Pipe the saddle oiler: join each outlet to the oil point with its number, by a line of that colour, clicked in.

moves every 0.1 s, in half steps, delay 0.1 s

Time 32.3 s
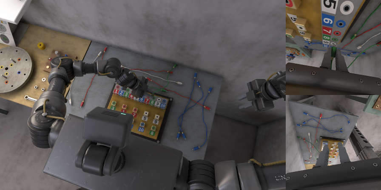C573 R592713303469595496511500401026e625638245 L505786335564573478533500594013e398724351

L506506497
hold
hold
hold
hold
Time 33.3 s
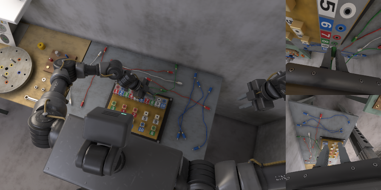C573 R592713303469595496511500401026e625638245 L505789336564573478533500594013e399726350

L500514500
hold
hold
L500512500
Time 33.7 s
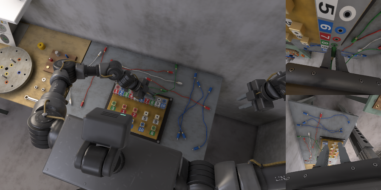C573 R592712303469595497511500401026e625638245 L505791335565573477533500594013e399726350

hold
hold
L500512502
L500514500
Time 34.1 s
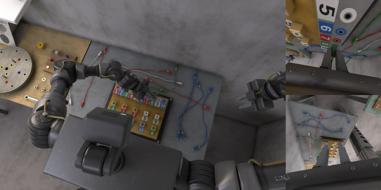C573 R592712303469595497511500401026e625638245 L505791335565573477533500594013e399726350

L500514500
hold
hold
L500518500
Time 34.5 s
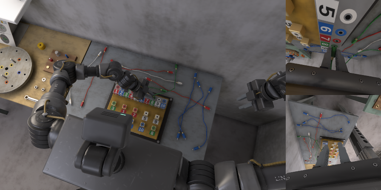C573 R592712303469595497511500401026e625638245 L505791335565572478533500594013e399727349

L500520500
L500520500
hold
hold
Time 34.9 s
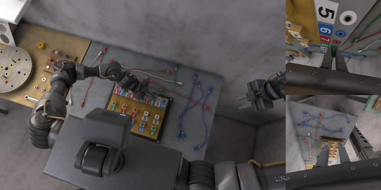C573 R592712303469595497511500401026e625638245 L505792335565572478533499594013e399727349

hold
L500518500
L500522500
hold
hold
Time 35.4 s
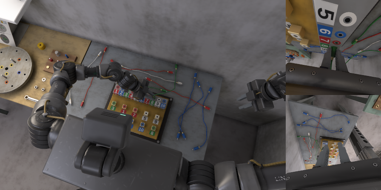C573 R592712303469595497511500401026e625638245 L505792335566572477533499594013e399727349

hold
L500524500
L500528500
hold
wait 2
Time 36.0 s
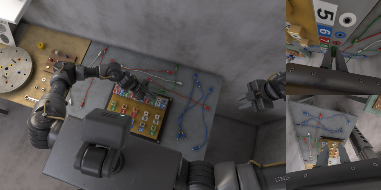C573 R592712302469595497511500401026e625638245 L505792335566572477533499594013e399727349

L500512500
L500500500
L500498500
L500496500
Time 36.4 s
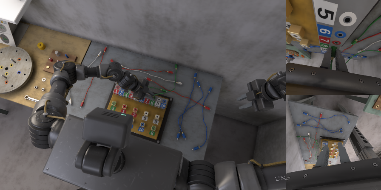C573 R592713303469595496511500401026e625639245 L505792335565573477533500594013e399727349

hold
hold
hold
L500498500500500500510
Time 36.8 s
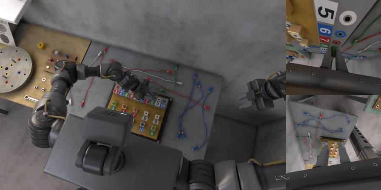C573 R592712303469595496511500401026e625638245 L505792335564573478533500594013e400727349

L500500500500500500508
hold
L500502500
hold
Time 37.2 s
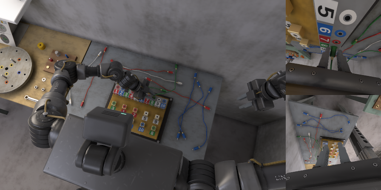C573 R592712303469595497511500401026e625638245 L505792335564573478533500594021e400727349

hold
hold
hold
hold
R495506507500496496500 L494494501
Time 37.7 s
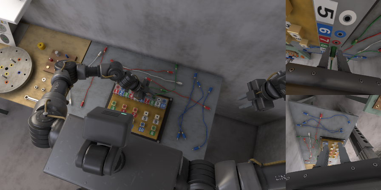C573 R592712303469595496511500401026e625638245 L505792335564573478533500594021e400727349

R490514515501492494500 L488486503
R479524530503486488500 L481476508
R470534543504480481500 L473466511
R466542554505476475500 L463458514
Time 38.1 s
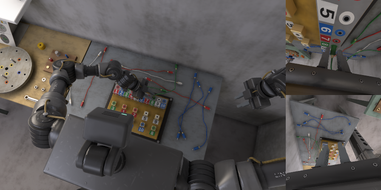C573 R590716307475597496518500402026e623636254 L502789336564573478533500594021e396724350

R462546558507474475500 L455456515500502502500
R460546559507472475500 L442460520501506506500
R460546557509472475500 L430466526503510508500
R462546558512472477500e449496590 L417472531505514512500
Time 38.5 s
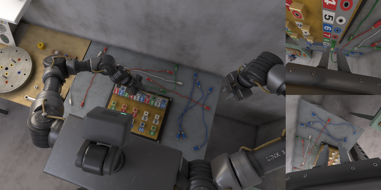C573 R582726319494600497537499407026e614635274 L492780340562575477535500594021e387716353

R462546558514472476500 L407476534505516513500
R464548556516472476500 L401476535505516513500
R464550554516472476500 L399480535505518513500
R465550552516472478500 L401480535508518515500
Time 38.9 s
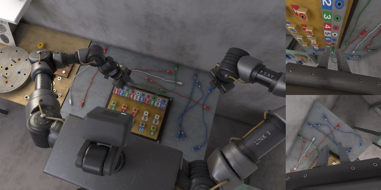C573 R573737332513599508557500418026e603637291 L470774348551582474547500589021e376705354

R467552552518470480500e455542565 L399482533508518515500e456444499
R469554552518470480500e462556558 L399484531508518515500
R469552550520472482500 L399486529507518513500
R467552550520472482500 L398486527509516513500
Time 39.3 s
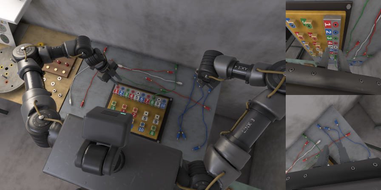C573 R567747342522595522571499429026e594647304 L452771354540588473556500583021e367695353

R465552552522472482500 L394486528509516513500
R466554554522472484500 L396484527509516513500
R466558554523472485500e477580529 L398484527509514513500
R466566556523470487500e484590522 L408482524509510511500e462460480
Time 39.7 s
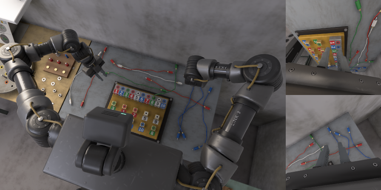C573 R560758353527587540583500445026e585660313 L430768360530592475565499576021e357688348

R466570556523470487500e491598511 L420484521507508509500e466460482
R466572558525470489500e498600502 L441488514505506508500e478468486
R464574558525470491500e507600489 L461492510
R462576560525470493500e514602478 L481496506502502502500
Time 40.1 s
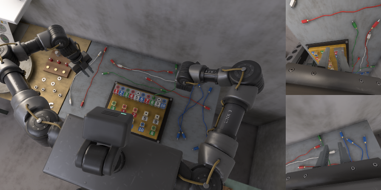C573 R551774366522576561594500466026e584680314 L414765364523595478569500572021e352681345

R464574560525470493500e512594477 L494498503502500502500
R472572555524472495500e498582482
R475570549522476496500e485574488
R480560538518482498500e481566488
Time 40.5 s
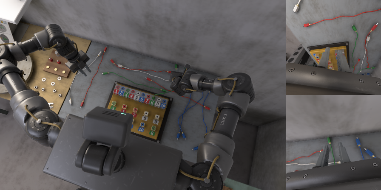C573 R544788377513566574598500482026e583697311 L414765364522595479569500572021e351681344

R487552526512486499500e483558488
R495536513e491542489
R500524504e497528490
R504510502502500502500e499514494
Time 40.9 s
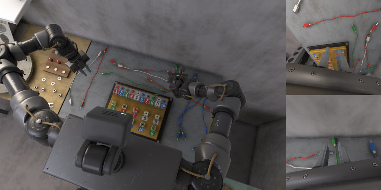C573 R541798381508561579600499490026e580707308 L414765364522595479569500572021e351681345

Re500504498
R502500500
hold
hold
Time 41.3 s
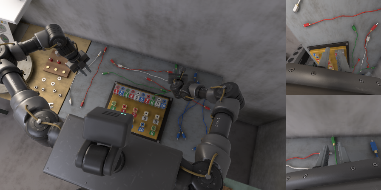C573 R542799381508560580599500490026e580707308 L414765364522595479569500572021e351681345

R501504508e498510496
R500512520500498500500e493518495
R501520532e485530494
R503524542500498500500e479536492
